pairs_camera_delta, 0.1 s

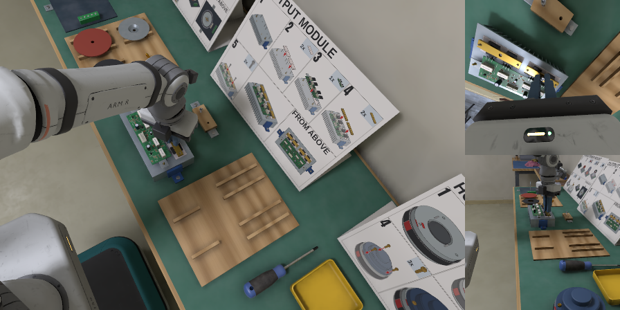R -142 -38 729, -10 40 91, 92 39 -7, 8. Camera 1581, 11 -40 -91

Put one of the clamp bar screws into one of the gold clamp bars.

position x=+0 y=+0 z=+1 rotation rx=-0.1 ry=+0.5 rz=+1.1 grip=-8
